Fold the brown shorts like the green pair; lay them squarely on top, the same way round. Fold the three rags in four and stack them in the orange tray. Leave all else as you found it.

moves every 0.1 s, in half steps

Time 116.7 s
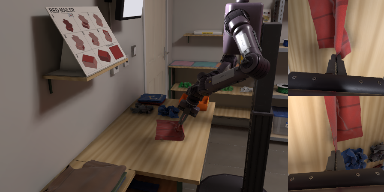C518 R567657656461591512411459523002e646593711 L548658594461591512585541467002e615561525

R526520494 L526520494
R522516495499500496500 L523516494499500496500
R519514498 L519512495
R514510499499500498500 L513508497
R510506500499500498500 L509504498499500498500
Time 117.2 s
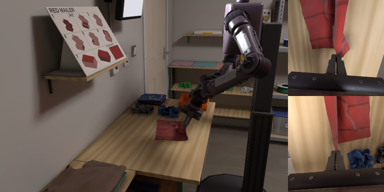C518 R572662655464593511410462523002e649594709 L552662592464592512586538467002e616561525

R504500502
hold
hold
hold
hold
R507502505500498500500 L511502504499496498500
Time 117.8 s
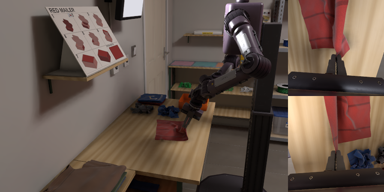C518 R572662655464593511410463522002e650594709 L553662592464593511587537467002e616561525

R512506508500496497500 L522504505499494498500
R517510512499492496500 L535508508500492497500
R521512513499490496500 L546512509501490494500
R524512516498490494500 L550514510498488494500
R525514518499488493500 L554516512496488493500
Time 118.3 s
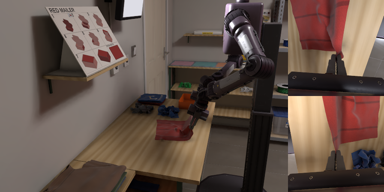C518 R576665658467594508407467516002e656593711 L562665594467594508591534474002e620563526

R525516518499486493500 L554514512498488494500
R525516518498488494500 L553514511499488493500
R524514516498488494500 L550514510499488493500
R524512514498488494500 L547514510498488494500
R519510513499492496500 L538510508499490496500
